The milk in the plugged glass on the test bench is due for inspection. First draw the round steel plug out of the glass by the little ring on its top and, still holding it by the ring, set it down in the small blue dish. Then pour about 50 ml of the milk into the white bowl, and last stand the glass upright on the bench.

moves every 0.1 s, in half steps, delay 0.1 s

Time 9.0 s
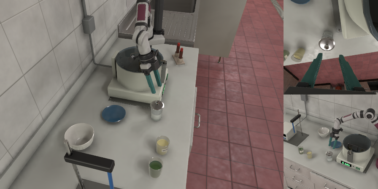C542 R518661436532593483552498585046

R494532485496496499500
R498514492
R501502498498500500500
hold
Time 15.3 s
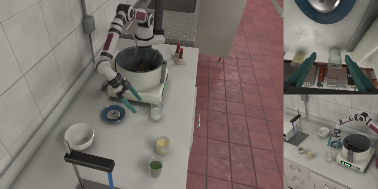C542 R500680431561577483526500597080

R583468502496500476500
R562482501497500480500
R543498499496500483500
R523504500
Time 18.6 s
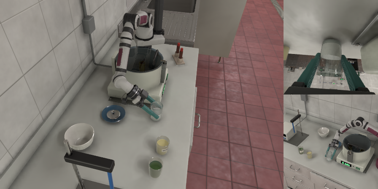C542 R523690430575563479527500596056

R447478464500524500500
R434484453500530500500
R428488446500534500500
R431488447498536500500
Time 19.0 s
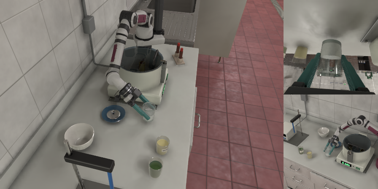C542 R512686422570563467543499590056

R438486450498538500500
R443484453500538500500
R445484456502538500500
R448484460503538497500
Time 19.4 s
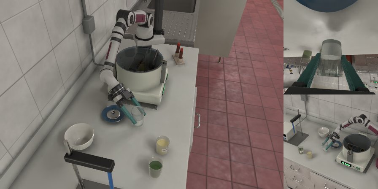C542 R499683411559563449566499575056

R451484461505538495500
R456482464506538492500
R458482465506538492500
R458482465506536492500
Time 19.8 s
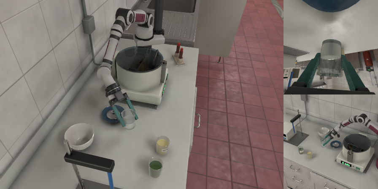C542 R489680403546563437583493555056

R458482465506536490500
R459484467505536488500
R461484469505536486500
R462484471505534486500
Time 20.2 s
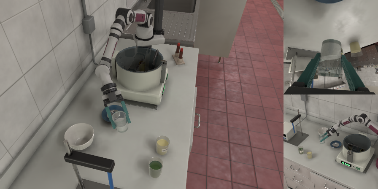C542 R480677396534563430594484531056

R462484471505534486500
R463486470504534484500
R463488470502532483500
R464492472501530481500
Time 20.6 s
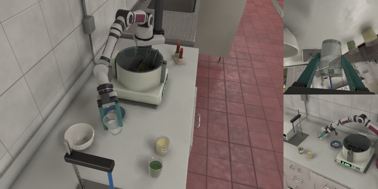C542 R472674390523562425596472506056

R464492474501530479500
R465496476500530477500
R465500478498526476500
R468508481495522474500
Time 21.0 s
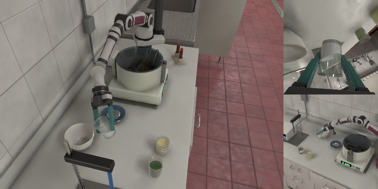C542 R464673385516560421589457486056

R475512484496518476500
R485508491498510486500
R495502497
hold
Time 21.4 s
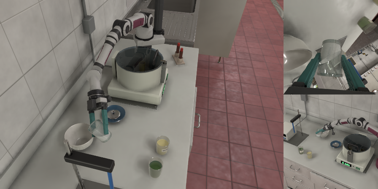C542 R460675382516556419581445478056

hold
R487494497496506484500
R474492494492512469500
R473490492491516463500
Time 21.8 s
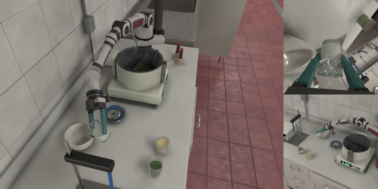C542 R458674381517553417576439477056

R481490490491516465500
R485492491491516465500
R489492490489516466500
R492494492490512469500
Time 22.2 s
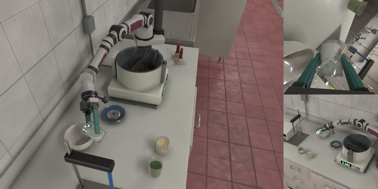C542 R454672380520543412554420473056

R492494494490510478500
R495498497494506485500
R498498499496504491500
R498498499496504493500
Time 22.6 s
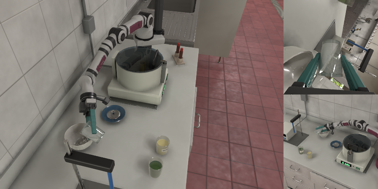C542 R453672378521535408539411475056

R498498499499504494500
R498498499499502494500
R498498499497502495500
R498500499497502495500
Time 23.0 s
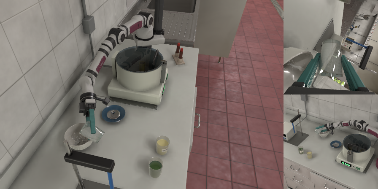C542 R452671378520532407535409476056

R498500500499502494500
R498498500499502494500
R498498499497504495500
R498498499496504493500
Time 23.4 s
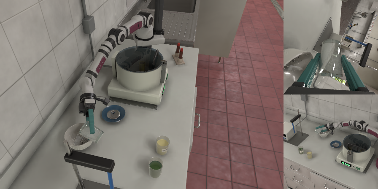C542 R452671378519530406530408477056

R498498499496502493500
R496498499497502495500
R496498499497504495500
R498498499498504492500
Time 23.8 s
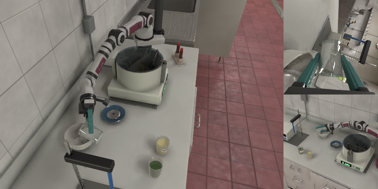C542 R451671378519526405526406479056

R498498499496504493500
R498498499496502493500
R498498499496502493500
R496498501496504493500
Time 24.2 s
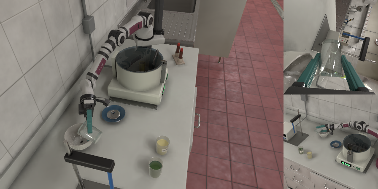C542 R451670377518523404520404481056

R496500501496504493500
R496498499496504493500
R496498499496504493500
R496498499496504491500
